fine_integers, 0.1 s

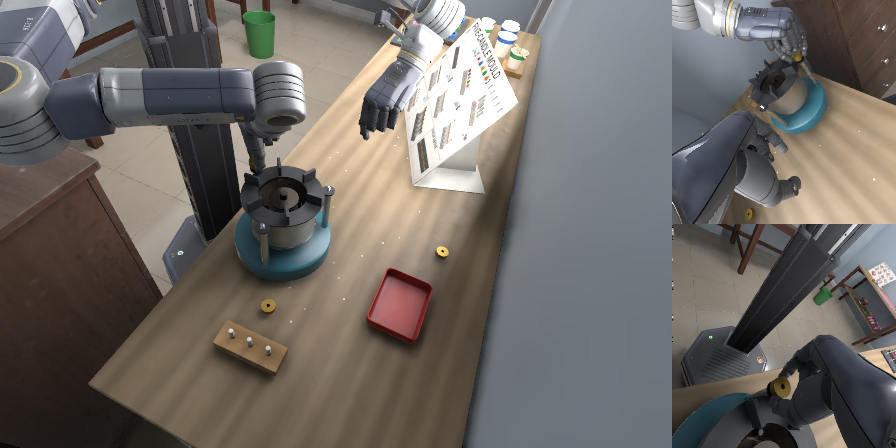R 342 -15 170, 0 0 -100, -98 17 0, 11, tips 14 29 124, 16 64 125, 7 45 63, -10 43 56, -22 42 51. L 385 234 192, 0 0 -100, -26 97 0, 21, tips 15 -22 124, 15 -72 125, 6 -44 74, -10 -40 66, -21 -39 59. Base. Camera 847 -221 649, -48 41 -77, 55 83 10
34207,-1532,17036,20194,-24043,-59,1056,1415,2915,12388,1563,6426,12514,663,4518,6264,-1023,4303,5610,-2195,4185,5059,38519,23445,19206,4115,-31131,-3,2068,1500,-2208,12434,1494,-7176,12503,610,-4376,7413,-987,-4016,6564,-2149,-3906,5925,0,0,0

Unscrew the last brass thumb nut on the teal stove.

34213,-1579,17072,20163,-24053,-53,0,1461,3211,12289,1649,6024,12412,662,4522,6260,-1058,4248,5594,-2142,4143,5082,38524,23450,19255,4113,-31133,-10,2044,1514,-2205,12437,1482,-7127,12496,599,-4400,7441,-993,-3981,6551,-2084,-3930,5892,-15,-1,-1
